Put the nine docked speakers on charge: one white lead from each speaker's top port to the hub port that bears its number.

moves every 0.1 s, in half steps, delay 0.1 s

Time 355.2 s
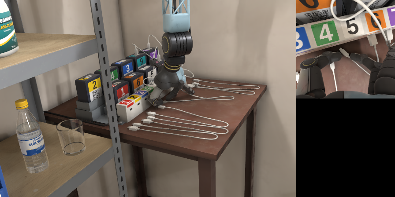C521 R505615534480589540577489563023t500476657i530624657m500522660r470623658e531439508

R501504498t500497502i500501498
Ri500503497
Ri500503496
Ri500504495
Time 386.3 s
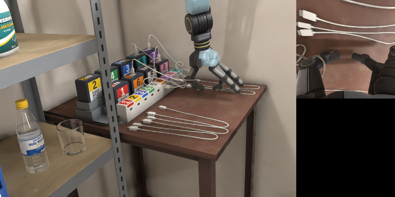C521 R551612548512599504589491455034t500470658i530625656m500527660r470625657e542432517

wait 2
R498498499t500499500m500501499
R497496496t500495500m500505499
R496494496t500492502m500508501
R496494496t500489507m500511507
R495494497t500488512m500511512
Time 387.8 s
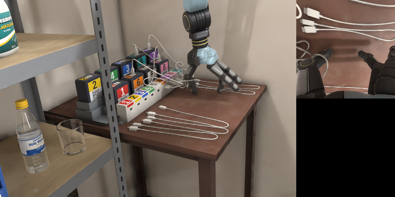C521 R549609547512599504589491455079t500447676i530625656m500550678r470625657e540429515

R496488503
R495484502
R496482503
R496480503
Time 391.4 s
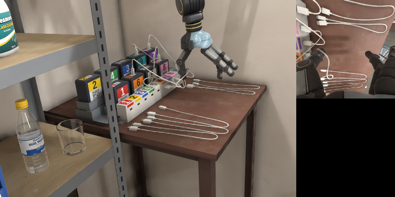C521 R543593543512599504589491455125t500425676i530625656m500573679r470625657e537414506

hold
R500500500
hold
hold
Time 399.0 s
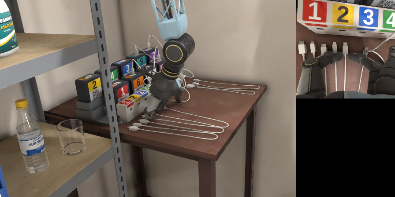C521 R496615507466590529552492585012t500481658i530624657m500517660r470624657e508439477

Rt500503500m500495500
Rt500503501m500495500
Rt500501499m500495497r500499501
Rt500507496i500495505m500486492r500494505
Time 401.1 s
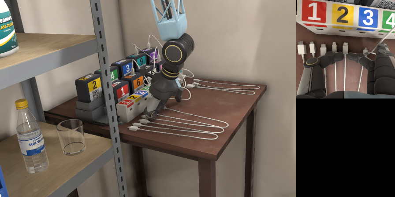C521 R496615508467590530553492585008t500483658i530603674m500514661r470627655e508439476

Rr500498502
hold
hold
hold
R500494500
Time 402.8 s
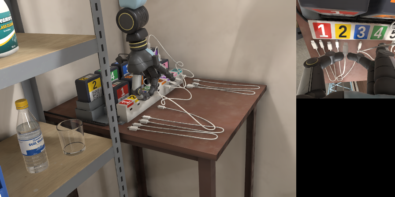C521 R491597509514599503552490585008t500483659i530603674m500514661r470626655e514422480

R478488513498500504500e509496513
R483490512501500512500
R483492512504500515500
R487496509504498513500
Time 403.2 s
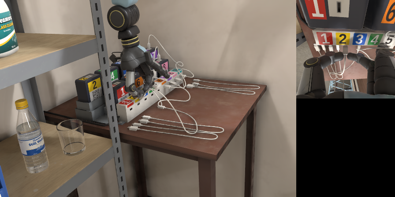C521 R487595512511599502552492585008t500483659i530603674m500514661r470626655e516421483

R490498506504498511500
R495498502504500506500
hold
R512498495
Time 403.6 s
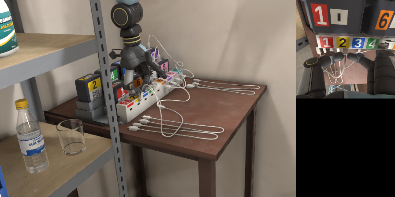C521 R485595513505600505552493585008t500483659i530603674m500514661r470626655e517420483

R525496490501500503500
R540494487504500511500
R547496486505500521500
R551498487510498530500
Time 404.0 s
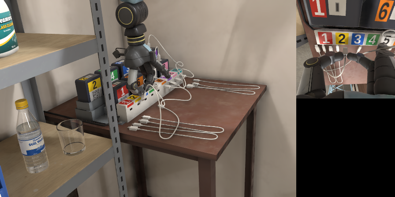C521 R490594512500600507553494585008t500483659i530603674m500514661r470626655e519415485

R552500490512500535500
R550500494513500538500
R553502497513500538500
R552504503513500536500e537524561
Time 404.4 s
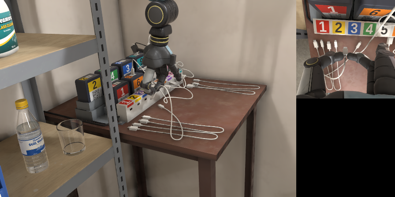C521 R499594510477596514553500585008t500483659i530603674m500514661r470626655e527413494

R550506512515502537500e532538561
R544506520517502538500
R543508526517502538500
R537508534521502535500
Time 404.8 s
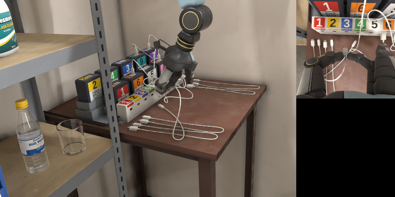C521 R508595513454585524553504585008t500483659i530603674m500514661r470626655e533423506

R533508537523502534500
R530508535523500534500
R531510536523502534500
R531512540526502533500e528602543
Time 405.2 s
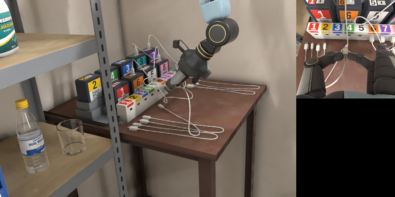C521 R514595519439571535552503585008t500483659i530603674m500514661r470626655e538434514

R528518538527500531500e525608535
R519526534528498529500e524620528
R515534532528500529500e529624523
R509540527521500524500e523616512
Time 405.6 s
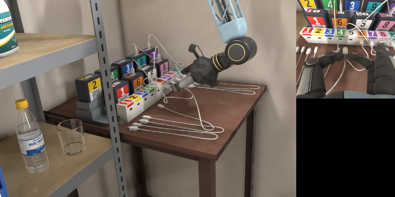C521 R519598527426550545552499586008t500483659i530603674m500514661r470626655e543454522

R503540521516500517500
R499530511509500509500
R500512504
hold
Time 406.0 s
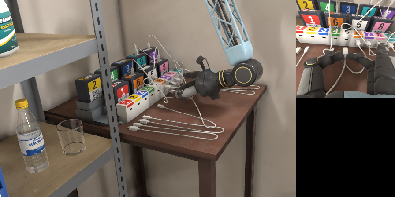C521 R520605531420534550552496585008t500483659i530603674m500514661r470626655e547473523

hold
hold
R479504514503502504500
R462506526504502509500
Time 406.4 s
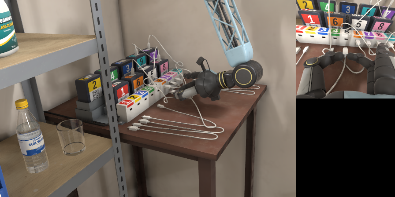C521 R519605532420533551552496585008t500483659i530603674m500514661r470626655e547473523

R455508531504502509500
R465506525503502508500
R475504519504502506500
R483504512
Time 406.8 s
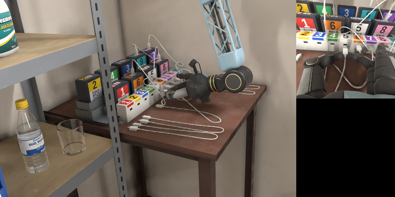C521 R512606537419527552554497584008t500483659i530603674m500514661r470626655e547475523

hold
hold
hold
hold
hold
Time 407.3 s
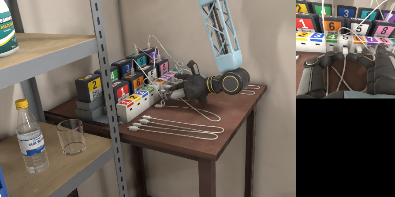C521 R510606538419526553554496584008t500483659i530603674m500514661r470626655e547476523

R497498501500498500500
R496498500500496500500
R495498502500496500500
R495500502
hold
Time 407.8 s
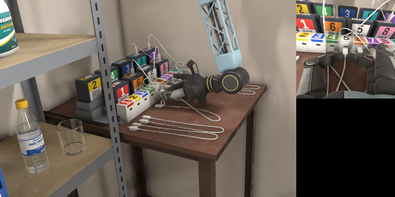C521 R509606538418526551552497585008t500483659i530603674m500514661r470626655e547476523

R496500503
R496500504
R494498504
R493498505501500503500
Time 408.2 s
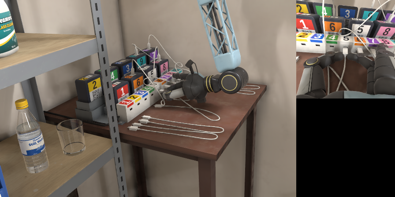C521 R508606539418526551552496585008t500483659i530603674m500514661r470626655e547476523

R490498506
R488500505
R487498507
R488498505502498501500
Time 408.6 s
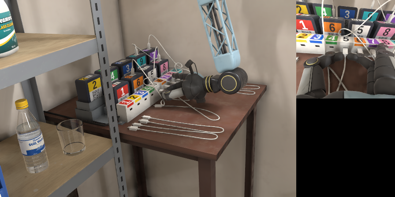C521 R508606539418526551552497585008t500483659i530603674m500514661r470626655e547476523

hold
R491500504
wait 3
R488500505501500503500
R485500508
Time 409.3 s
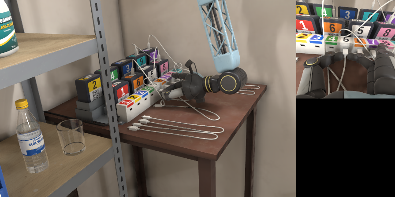C521 R508606539418525551552496585008t500483659i530603674m500514661r470627655e547477523

R482498509
R481498511
R479498512503500504500
R481498511e492502494
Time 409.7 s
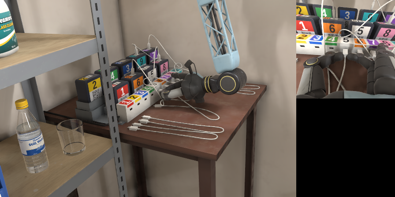C521 R507606540418524551552497585008t500483658i530602674m500514661r470627655e547477523

hold
hold
hold
Rt500512493
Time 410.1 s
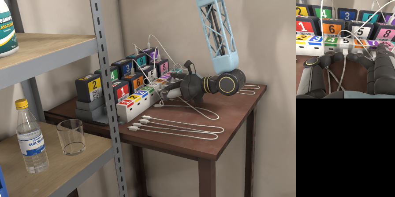C521 R506606540418523552552497585008t500482658i530602674m500514661r470627655e547477522

R487500507
R491500504
R496498503m500479487
R500498500
R503498499
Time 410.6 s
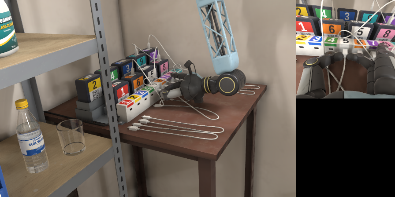C521 R506606540417523552552497585008t500482658i530602674m500513661r470627655e547477522

hold
R501500498
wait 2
Rt500499499i500519486m500504499r500497503
R504500497t500495499i500520485m500508499
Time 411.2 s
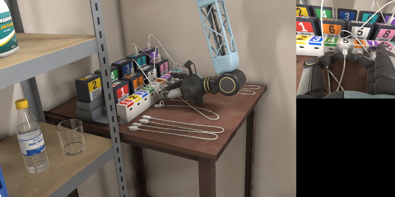C521 R506606540417522552552497585008t500482659i530603674m500513661r470627655e547478522

R506496496t500492500i500517488m500512499r500497503
R506492496t500493499m500509500
R509486496t500497500m500506501r500498502
R510480494498500499500i500505495m500501501
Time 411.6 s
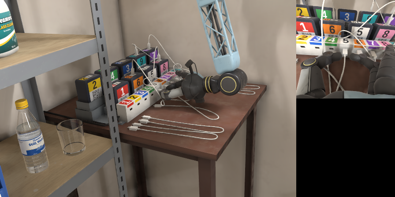C521 R508605539417523552552497585024t500476658i530620661m500523660r470624657e547476523

R511476492488502492500m500499500r500499500
R512476490479506485500m500498500r500501499
R513480487471508481500
R514484485470510480500
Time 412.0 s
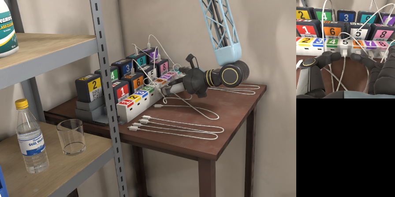C521 R510601538420530551554500584024t500476658i530624658m500523660r470623658e547468524

R515488483471508477500e493410496
R517488484473508473500e487410487
R516490481476506472500
R516492481477508471500
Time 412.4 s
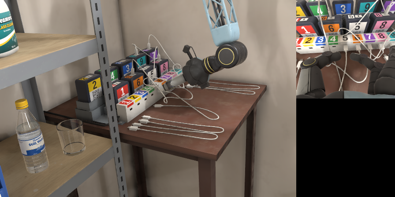C521 R514599534431554547561508579023t500476658i530624657m500522660r470625657e546447523

R515490483480508468500
R514492480484508465500
R512496477485506463500
R509496478487508462500
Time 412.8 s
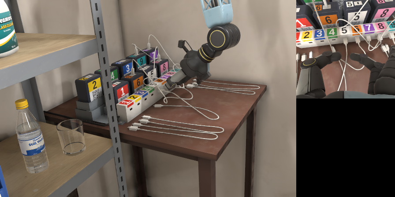C521 R517598530447573543566504575023t500476658i530624657m500522660r470625657e541432516

R506498479490508462500
R502502474494510463500e421456407
R495508464495508469500
R489512454496506476500
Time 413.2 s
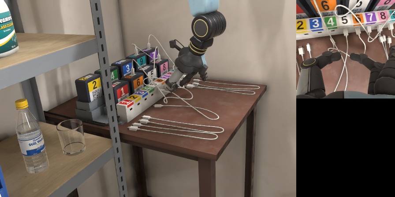C521 R519598525469586540570493571023t500476658i530624657m500522660r470625657e528423501

R489518454499504484500
R488518461
R491514473
hold
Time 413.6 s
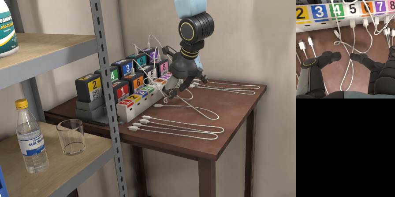C521 R517601516478589540571487569023t500476658i530624657m500522660r470625657e520425491

hold
hold
hold
R496520498503498495500t500498500m500502500
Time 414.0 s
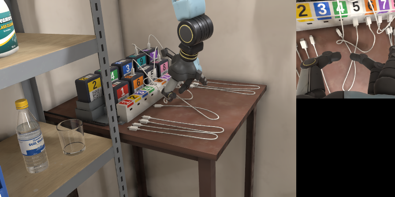C521 R517602516478589540571487569023t500476658i530624657m500522660r470625657e520426491

R495542497506496492500
R485556499506496492500
R476550508
R467532522503500499500
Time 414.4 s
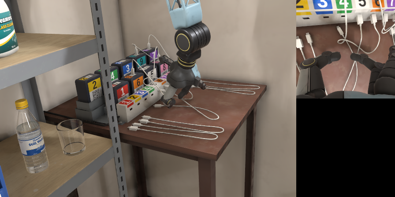C521 R515610516481589542569482570026t500474658i530624657m500524660r470625657e514435486

R459516529
R453506532e491504487
R454502535499500502500e496502494
R462500530498500504500e504500506
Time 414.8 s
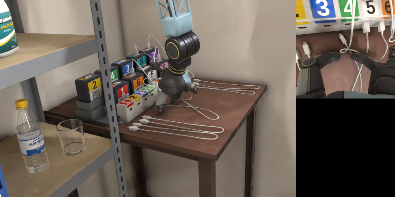C521 R507613521481588543569481570027t500474658i530624657m500524660r470625657e512437484

R472500524496500503500e513498522
R484504514496500504500e517500529
R492508507496500504500e517506529
R497510501496500504500
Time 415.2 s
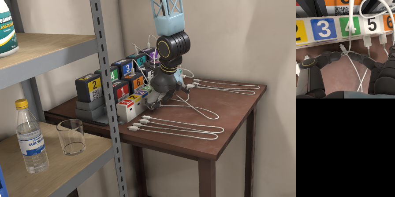C521 R501613526479589541569484570027t500474658i530624657m500524660r470625657e514437487

R500508500
R502506501
R500504500499500502500
hold
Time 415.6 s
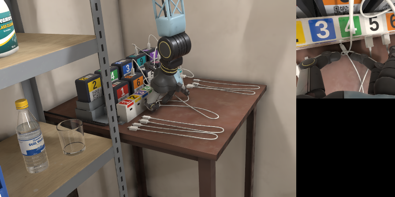C521 R501615526477589539570487571026t500474657i530624657m500524660r470625657e516438491

hold
Rt500499501
hold
hold
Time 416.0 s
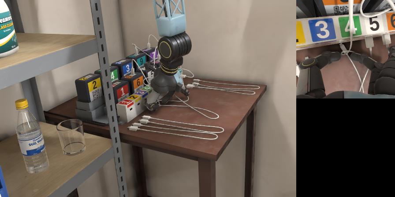C521 R501615526477589539570487571026t500474657i530624657m500524660r470625657e517438491

R499500502500504500500
R496498503500508500500t500498502
R491498504500510500500
R488498505500510500500
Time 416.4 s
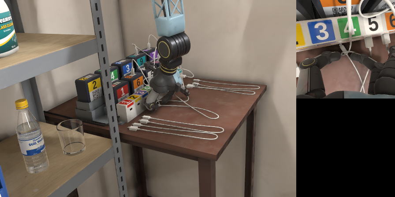C521 R500615526478589540573487568027t500473658i530624657m500524660r470625657e516438490

R491502504501508498500
R496506503501506498500
hold
hold
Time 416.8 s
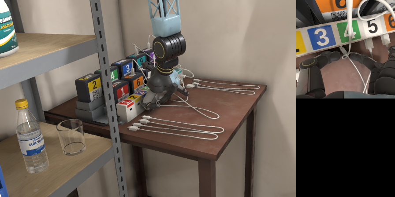C521 R499615527481589541575487564027t500474658i530624657m500524660r470625657e514438487

Rt500499501
hold
Rt500500501i500501500
hold
hold
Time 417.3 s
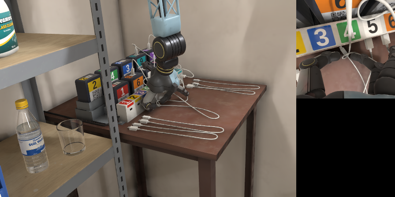C521 R499615527481589541575487564027t500474658i530625656m500524660r470625657e514438487

R507498499504500496500t500499500m500499500
R515492496509500491500t500503499i500497502m500495498r500497502
R524492492509500491500t500507497i500494505m500489495r500494505
R534496490t500511495i500493506m500483492r500493506
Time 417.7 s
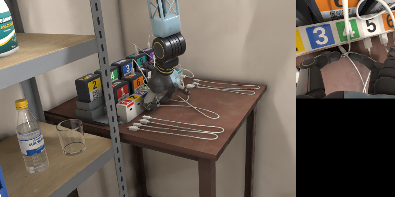C521 R501614527484588544575482564024t500474658i530623658m500522659r470623658e511438481

R539500493500500500500t500507497i500492506m500490496r500492506
R538502495496498503500t500504499i500492506m500497500r500492506
R532504494493498505500t500501501i500492506m500502503r500492506
R523508494491498509500t500500502i500492505m500503504r500492505
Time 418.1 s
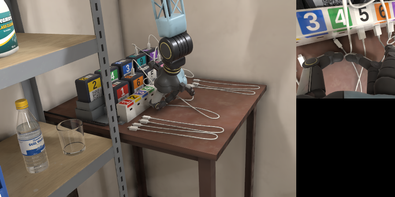C521 R507614525484588544575482564004t500482655i530615664m500510654r470615664e513438485

R513508500493498510500i500492505r500492505
R506508501494498508500t500501501i500493504r500493504
Rt500497502i500518486m500507503r500510493
R498508499496500504500t500494501i500520485m500510502r500513491
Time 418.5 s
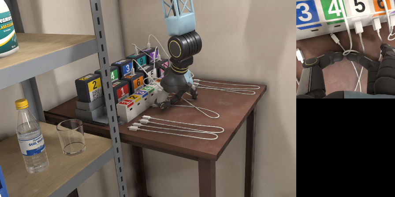C521 R510614525479589540574488566007t500482656i530607670m500512658r470609668e519438494

Ri500519485r500515488
Ri500506495r500515486
Rt500496501r500508492
Ri500498502r500503497
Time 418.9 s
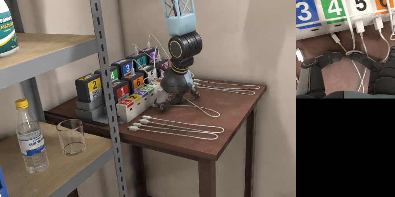C521 R510615524478590539575490566020t500478657i530627655m500522660r470624657e521438497

R500500500500500500500t500496502r500499501
R500498500t500495502m500502500r500499500
R501496503t500495502
R503494504
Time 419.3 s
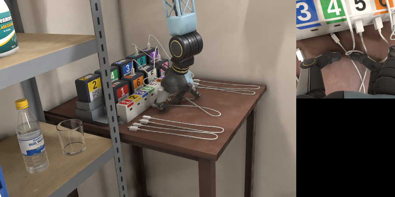C521 R510615524478590538575490566024t500475658i530625657m500522660r470623659e521438497

R507496508r500505496
R509500509t500501500r500505496
R507506508
R504508504r500502498
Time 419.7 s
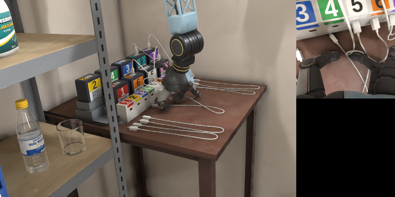C521 R511615526478590539575490566028t500472658i530625657m500523660r470623659e522437498

hold
R502506501t500501500
R502506501500500500500
hold
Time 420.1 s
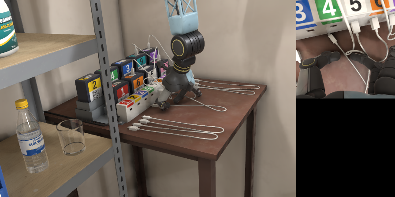C521 R512615526477590538575491566026t500474657i530625657m500523660r470625657e523438499

R502504501t500501501
hold
Rt500501501
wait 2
Rt500503500m500496500
Rt500504500m500495500
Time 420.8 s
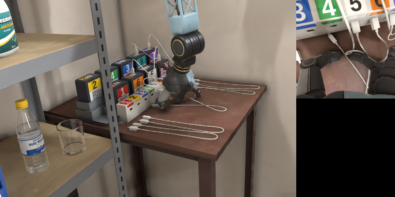C521 R512615526477590538575491566025t500475657i530625657m500523660r470625657e523438500

hold
Rt500503501m500495500
Rt500503501m500495500
Rm500495500
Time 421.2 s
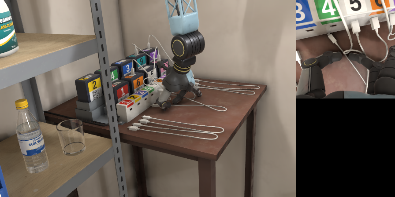C521 R512615526477590538575491566016t500478657i530625657m500518660r470625657e523438500

Rt500503500m500495500
Rt500504500m500495500
Rm500495500
Rt500504500m500495500
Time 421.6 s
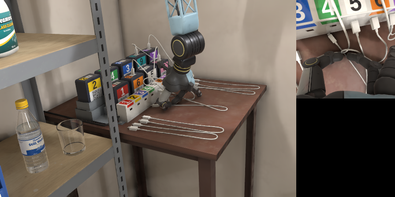C521 R512615526477590538575491566007t500482657i530625657m500512660r470625657e523438500

Rt500504500m500495500
Rm500495500
Rt500504501m500495500
Rt500504501m500496500
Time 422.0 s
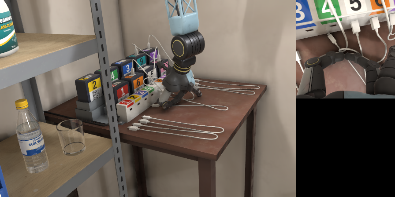C521 R512615526477590538575491566000t500486657i530625657m500506660r470625657e523438499

Rt500504501
Rt500505500
Rt500505500
hold
Rt500505499
